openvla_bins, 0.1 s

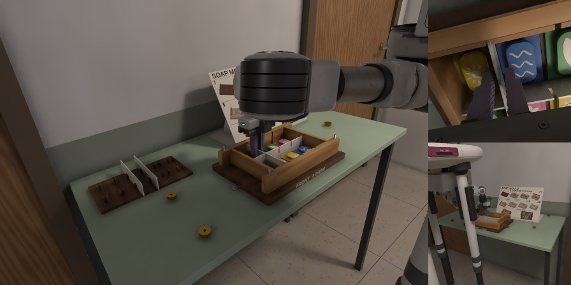R 135 25 813, 7 90 44, 80 -32 51, 15. Base. Camera 445, -7 -90 -44

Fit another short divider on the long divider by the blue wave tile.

128 125 127 128 128 128 34 128 128 128
